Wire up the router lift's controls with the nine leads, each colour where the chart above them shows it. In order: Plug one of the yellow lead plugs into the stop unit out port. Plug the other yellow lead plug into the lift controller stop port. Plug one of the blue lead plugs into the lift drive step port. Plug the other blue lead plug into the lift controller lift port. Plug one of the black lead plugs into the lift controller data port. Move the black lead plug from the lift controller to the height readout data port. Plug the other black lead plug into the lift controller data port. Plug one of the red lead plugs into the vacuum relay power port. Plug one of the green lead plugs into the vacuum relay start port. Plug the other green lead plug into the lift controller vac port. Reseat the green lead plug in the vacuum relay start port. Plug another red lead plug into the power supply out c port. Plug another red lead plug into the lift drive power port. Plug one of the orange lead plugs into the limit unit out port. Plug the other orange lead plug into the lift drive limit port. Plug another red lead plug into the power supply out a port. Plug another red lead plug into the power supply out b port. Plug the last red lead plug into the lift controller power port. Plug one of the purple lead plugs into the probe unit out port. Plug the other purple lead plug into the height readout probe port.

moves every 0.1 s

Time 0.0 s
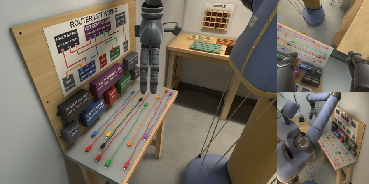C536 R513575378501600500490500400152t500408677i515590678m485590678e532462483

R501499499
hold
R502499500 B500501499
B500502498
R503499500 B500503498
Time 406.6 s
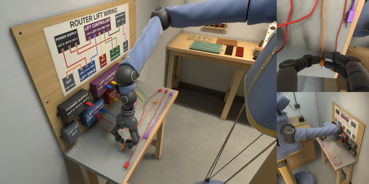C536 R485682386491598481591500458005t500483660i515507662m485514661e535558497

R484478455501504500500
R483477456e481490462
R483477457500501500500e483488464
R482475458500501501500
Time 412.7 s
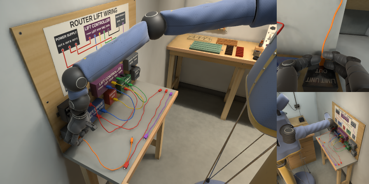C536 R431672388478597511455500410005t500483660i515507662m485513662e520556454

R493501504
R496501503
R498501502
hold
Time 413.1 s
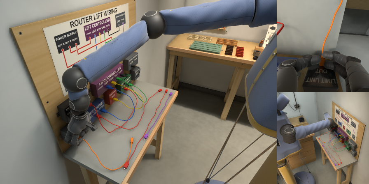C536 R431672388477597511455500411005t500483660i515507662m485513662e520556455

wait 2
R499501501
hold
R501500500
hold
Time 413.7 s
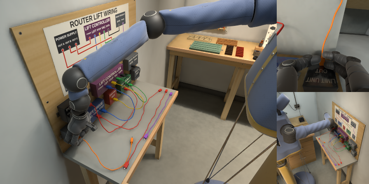C536 R431672388477597512455500411004t500483660i515507662m485514662e520556455

hold
R502500500
hold
R502500500500500500500
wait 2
Rt500526481i500478484m500478485
Rt500514491i500492492m500490492
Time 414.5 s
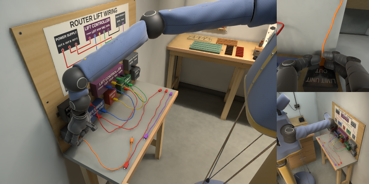C536 R431672388477597511455500410004t500483660i515507662m485514662e520555456

Rt500498498i500509497m500504497
Rt500492500i500515498m500509498
R501499499t500491500i500516499m500509499
Rt500492500i500511501
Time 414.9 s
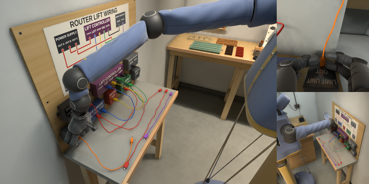C536 R431672389477597512455500411020t500478659i515519660m485520660e520556456

Rt500498499i500504500m500502500
Ri500499500
Ri500499500
Rt500501500
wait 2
R501497499
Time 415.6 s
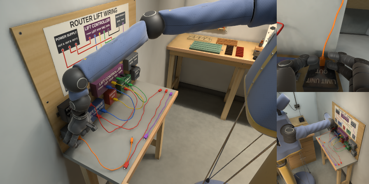C536 R431672388477597512455500411024t500476658i515523660m485523660e520556456

R502495499
R504491498500501500500
R508485496500502500500
R517482493499505499500e499490503
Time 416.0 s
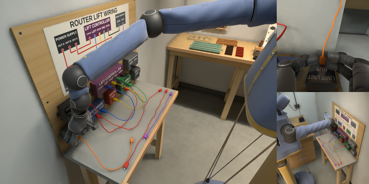C536 R433669388477597512454500411024t500476658i515523660m485523660e520554457

R529481488499509498500e497478500
R538483486499513498500e495468495
R542486486499515497500e495463492
R541492491498517497500e496471494
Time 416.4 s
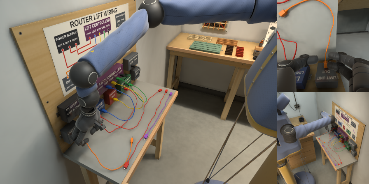C536 R447662383481597513440499420024t500476658i515523660m485523660e518541457

R537499499499518498500e499483500
R533503505499518499500e500487503
R532505508500519499500e500489501
R531506509500519499500e500490501
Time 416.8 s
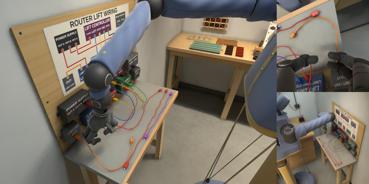C536 R462663384486598517421499439024t500476658i515523660m485523660e518534458

R531507508500518499500e499489500
R531507509500518499500e501497505
R530505508500519499500
R531509510500519499500e502507509
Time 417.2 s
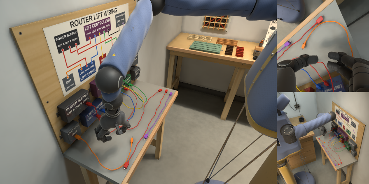C536 R475666388492598519407500462024t500476658i515523660m485523660e519532460

R530512511500518500500e501498505
R528517513500518500500e502503508
R527525514500518499500e504519514
R526530516500517499500e505529516
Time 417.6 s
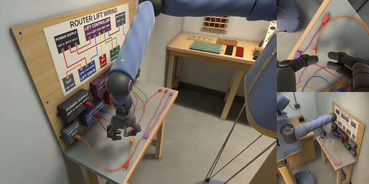C536 R487674394497598521401500488024t500476658i515523660m485523660e519535464

R522530514500515500500e505529513
R516526510500511500500e504523509
R509518505500506500500
R504509501500503500500
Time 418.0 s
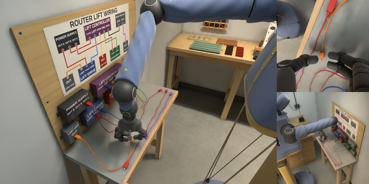C536 R493685399501598521400500505024t500476658i515523660m485523660e521544468

hold
hold
hold
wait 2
R500504499500499500500
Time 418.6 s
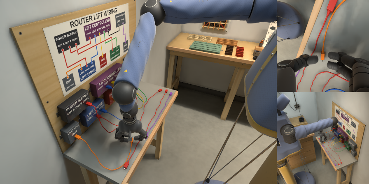C536 R494686399501598521400500506024t500476658i515523660m485523660e521545468

R500509499
R500512498
R500511498
R501510499
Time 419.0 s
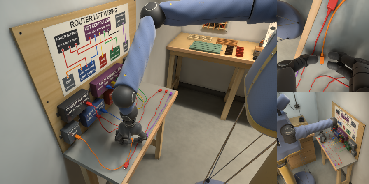C536 R493691399501598521400500505024t500476658i515523660m485523660e521549467

R501507499
R501503499
hold
hold
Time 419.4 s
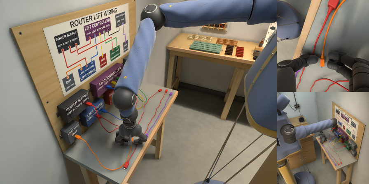C536 R494693399501598521400500505024t500476658i515523660m485523660e522550467

Rt500504500i500496500m500496500
Ri500495500
Rt500504500i500495500m500496500
Rt500503500i500495500m500495500
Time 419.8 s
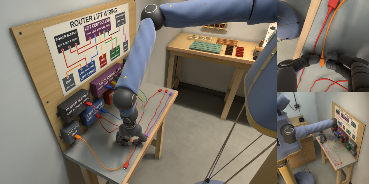C536 R494693399501598521400500505016t500480658i515518660m485519660e522550467

Rt500503500i500495500
Rt500503500i500495500m500496500
Rt500503500i500495500m500495500
Rt500499500i500495500
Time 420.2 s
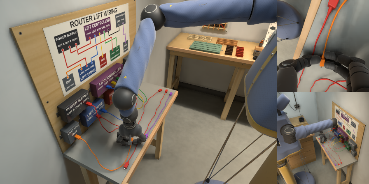C536 R494693399501598521400500505008t500483659i515513660m485514660e522550467

Ri500495500m500501500
Rt500501500i500499500m500499500
Rt500511494i500493496m500492496
Rt500521487i500486490m500484491
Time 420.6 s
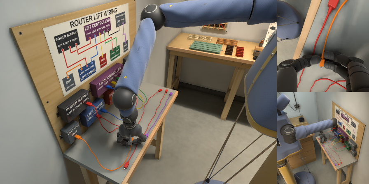C536 R494693399501598521400500505006t500483658i515510660m485513660e522550467

Rt500526482i500480486m500478487
hold
Rt500525482i500481488
Ri500481488m500478487
Ri500480488
Rt500525481m500477487
hold
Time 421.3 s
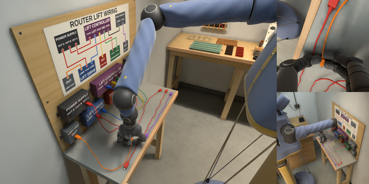C536 R494693399501598521400500505004t500485659i515509659m485513660e522550467

hold
R501499499
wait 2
R500494499
R500489499500499500500
R497483497500496500500e498485499
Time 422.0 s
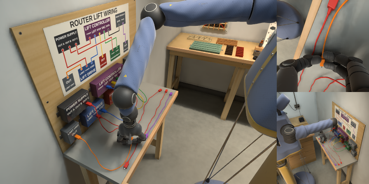C536 R493691399501598521400500505004t500485659i515509659m485513660e521549468

R494478495501492499500
R489475491501488498500
R486476490501484497500
R484476489500482497500
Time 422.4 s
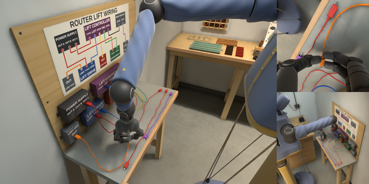C536 R489682396500598521401502488003t500485659i515509659m485513660e520540464

R483476489500482498500
R483478490501482498500
R482480491502482497500e495479483
R480482492502482497500
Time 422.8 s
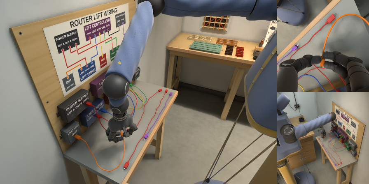C536 R482673392498598522408506462003t500485659i515509659m485513660e518532459

R478484493502482497500
R478487494502482497500
R477486494503482498500
R477486495503482498500
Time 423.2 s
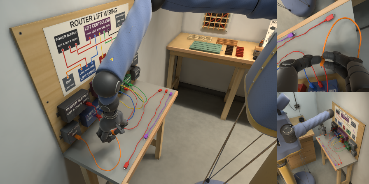C536 R472667390496597524421511439003t500485659i515509659m485513660e517525451

R478486495503482497500e498487479
R477486496503482497500e499487481
R475488497503483497500e499489478
R470491504504485497500
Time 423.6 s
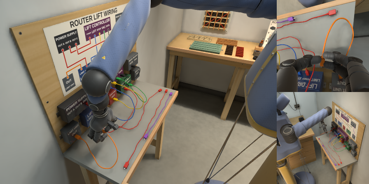C536 R462662388494596526440518422003t500485659i515509659m485513660e516519442

R465493510505487497500
R465497514506489497500
R468499516506491497500e498520481
R480504519506494498500e498523488
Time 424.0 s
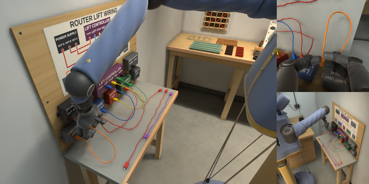C536 R447661394494594533455527415003t500485659i515509659m485513660e516522433

R492508521507497498500
R500510521507499498500
R505513520507500497500
R507513517507500497500e500524491
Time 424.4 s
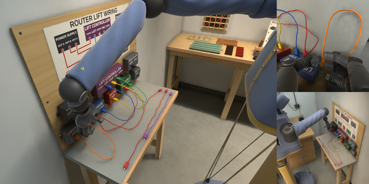C536 R445665403497591541459536416003t500485659i515509659m485513660e515528429

R508513516507500498500e500527495
R509513515506500498500e500526497
R508509514505500498500e501520498
R508508509504499499500e500517497
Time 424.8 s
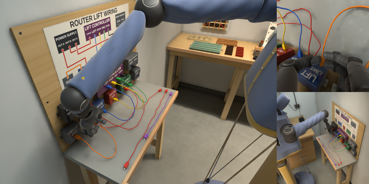C536 R448671409500587549461545420003t500485659i515509659m485513660e516536428

R507504506503499500500e500512500
Re500505499
R502499501
hold
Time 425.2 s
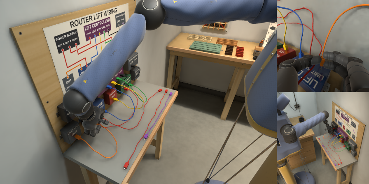C536 R449672411500586551462547420003t500485659i515509659m485513660e516538429

hold
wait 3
R502498501
hold
hold
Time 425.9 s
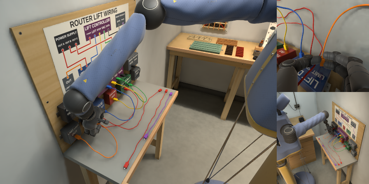C536 R449672411500586551462547420003t500485659i515509659m485513660e516538430

hold
R499500501499500498500
R497500503499501497500
R496500504499501498500
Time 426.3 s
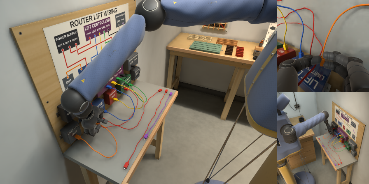C536 R448673412503587550462547420003t500485659i515509659m485513660e516539429

R495499504
R494499504
R495499503
R495499503
